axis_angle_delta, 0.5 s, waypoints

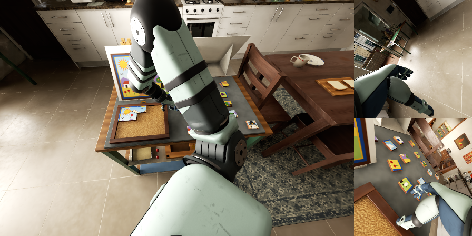R 369 -365 73, 3 4 -100, -69 -72 -5, 62, tips 13 2 104, 20 77 105, 5 76 105, -8 34 55. L 454 380 261, 0 0 -100, -99 -15 0, 81, tips 13 10 103, 18 -89 104, 3 -89 105, -11 -90 102. Base. Head -53 55. Camera 97 -56 576, 34 -46 -82, -80 -60 0

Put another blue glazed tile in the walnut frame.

right position: -10.2 -5.1 -1.2; rotation: -0.68 0.57 0.46 3.0; gripper: 6.2; thumb: 0.0 0.0 0.0; index: 0.0 -0.1 0.0; middle: 0.0 0.0 0.0; ring: 0.0 0.0 0.0
left position: -0.1 -0.1 0.0; rotation: 0.56 -0.83 -0.01 0.1
base: 0.0 0.0 0.0
head: 0.2 0.0
